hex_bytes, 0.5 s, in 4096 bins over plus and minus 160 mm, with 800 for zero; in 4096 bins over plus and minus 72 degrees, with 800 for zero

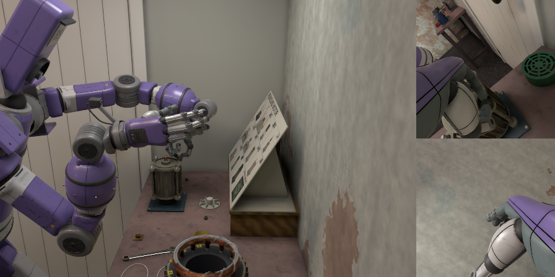R -49 258 861, 79 -17 59, 58 -10 -81, 96, tips 15 -12 123, 21 106 124, 4 106 125, -13 107 122. L -109 584 1358, 1 100 0, 98 -1 -19, 3, tips 17 -34 106, 18 -59 109, 7 -45 63, -10 -43 56. Base. Camera 747, 0 35 94, 100 0 0

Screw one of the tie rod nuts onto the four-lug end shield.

8008008008008008000008008008008008008008008008008008008007FB81B7F97FF7FE395E678028228077F27BA7F380081685E800829857800800800
